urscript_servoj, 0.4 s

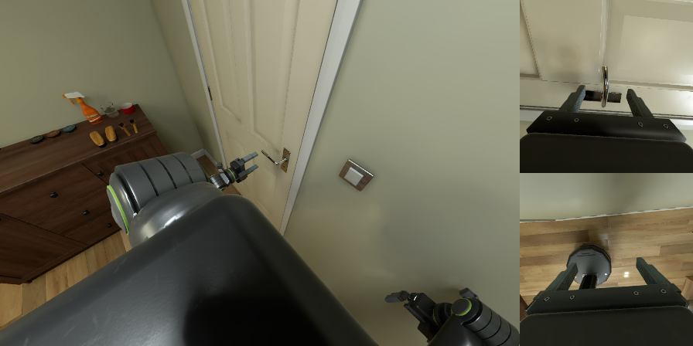R joints 8 2 106 2 -113 3, 425 -234 975, 0 0 -100, 0 -100 0, 110. L joints -22 37 83 17 29 -70, 426 502 1022, 100 0 0, 0 -1 100, 77. Torso joints 931. Camera 100 61 1635, 38 48 -79, 78 -63 0
servoj([0.1362, 0.0370, 1.8461, 0.0416, -1.9778, 0.0452]) # right
rq_move(0) # right
servoj([-0.3818, 0.6451, 1.4410, 0.3021, 0.5094, -1.2268]) # left
rq_move(77) # left
set_torso([0.931])

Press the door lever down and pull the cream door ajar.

servoj([0.1376, 0.0374, 1.8436, 0.0421, -1.9772, 0.0456]) # right
servoj([-0.2946, 0.6301, 1.3895, 0.2403, 0.4703, -1.1767]) # left
rq_move(123) # left
